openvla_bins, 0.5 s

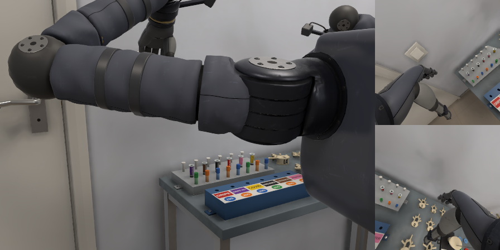R 377 -113 1021, 1 98 21, -31 -19 93, 96, tips 15 -12 123, 21 106 124, 4 106 125, -13 107 122, -28 104 102. L -57 -116 802, 2 98 21, 31 19 -93, 96, tips 15 12 123, 21 -106 124, 4 -106 125, -13 -107 122, -28 -104 102. Camera 367, -2 -98 -21

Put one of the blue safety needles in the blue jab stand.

128 128 128 128 128 128 255 128 128 128 128 128 128 128 128 128 128 128 128 128 128 128 128 128 128 128 128 128 199 128 128 128 124 128 128 129 177 98 130 181 102 133 172 125
